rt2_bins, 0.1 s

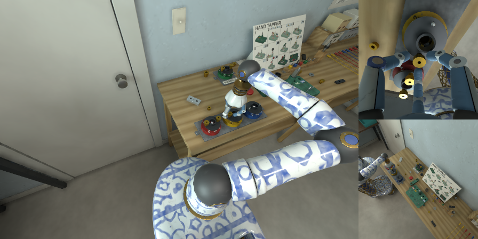R 337 -277 82, 1 -1 -100, -99 15 -1, 36, tips 0 -26 146, 22 13 146, -22 13 147. Base. Head -22 55. Camera 7 124 676, 53 -21 -82, -37 -93 0

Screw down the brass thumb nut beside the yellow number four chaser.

0 128 128 128 128 128 128 201 128 132 128 125 126 128 132 126 127 128 128 128 128 128
